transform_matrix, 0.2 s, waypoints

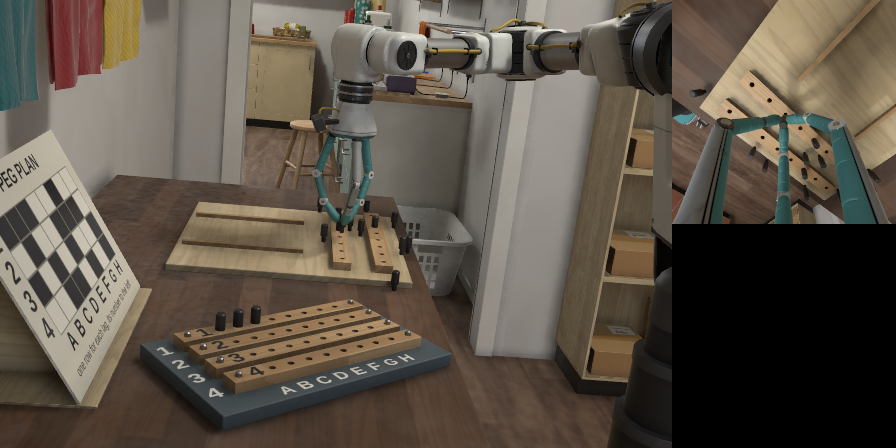R 473 -361 77, 0 0 -100, 29 -96 0, 9, tips 0 -11 199, 9 5 199, -10 5 199. Base. Camera 471 1026 453, 1 -96 -27, -100 -3 9
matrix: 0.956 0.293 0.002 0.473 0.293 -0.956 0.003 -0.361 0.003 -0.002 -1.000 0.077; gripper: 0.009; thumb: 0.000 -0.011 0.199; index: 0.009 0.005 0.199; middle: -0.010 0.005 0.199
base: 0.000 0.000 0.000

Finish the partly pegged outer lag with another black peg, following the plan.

matrix: 0.951 0.310 -0.005 0.478 0.310 -0.951 -0.002 -0.317 -0.005 0.000 -1.000 0.102; gripper: 0.000; thumb: 0.000 -0.006 0.197; index: 0.000 0.000 0.196; middle: -0.001 0.000 0.195
